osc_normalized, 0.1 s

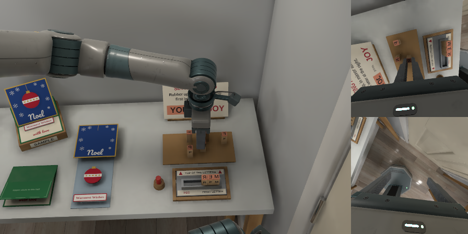R 403 -179 228, 0 0 -100, 0 -100 0, 128. L 644 274 42, 0 0 -100, -51 -86 0, 15. Base. Camera 272 -355 1007, 28 59 -76, 89 -46 -3

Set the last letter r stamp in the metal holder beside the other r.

[0.003, 0.000, -0.001, 0.000, 0.000, 0.000, -1.00, 0.000, -0.003, 0.064, 0.000, 0.000, 0.000, 0.86, 0.000, 0.000, 0.000]
